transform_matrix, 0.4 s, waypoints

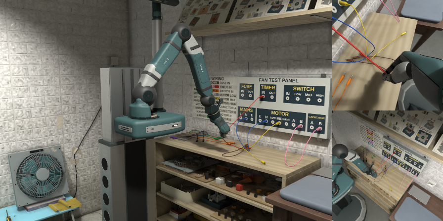R 156 451 100, -47 53 -71, 83 1 -55, 0, tips 11 43 124, 17 50 125, 7 45 63. Base. Camera 1190 -801 457, -76 63 -14, 64 77 -1
matrix: 0.285 0.834 -0.473 0.156 0.849 0.010 0.528 0.451 0.445 -0.552 -0.705 0.100; gripper: 0.000; thumb: 0.011 0.043 0.124; index: 0.017 0.050 0.125; middle: 0.007 0.045 0.063
base: 0.000 0.000 0.000

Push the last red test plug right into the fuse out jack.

matrix: 0.275 0.831 -0.484 0.156 0.869 0.002 0.495 0.442 0.413 -0.556 -0.721 0.093; thumb: 0.018 0.072 0.110; index: 0.023 0.022 0.110
